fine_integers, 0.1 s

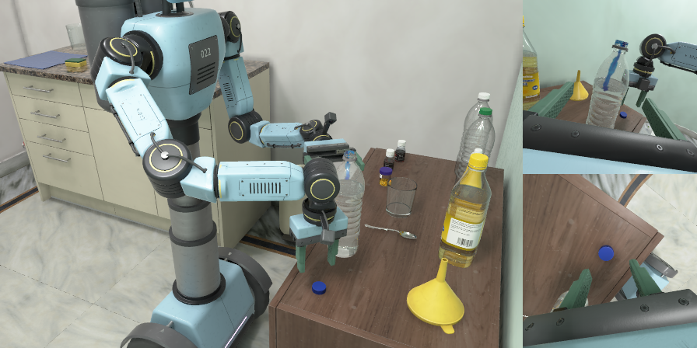R 541 -279 876, -1 2 -100, -72 -70 -1, 61. L 509 -49 993, 59 -80 -1, -80 -59 1, 110. Camera 783 -1011 1505, -40 79 -47, 90 44 -2
54083,-27935,87629,-28782,12194,318,6100,50863,-4927,99324,16668,-8350,16523,11000

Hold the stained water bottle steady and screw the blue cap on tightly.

54284,-27960,87330,-28940,12263,274,6100,50957,-5068,99175,16678,-8359,16515,11000
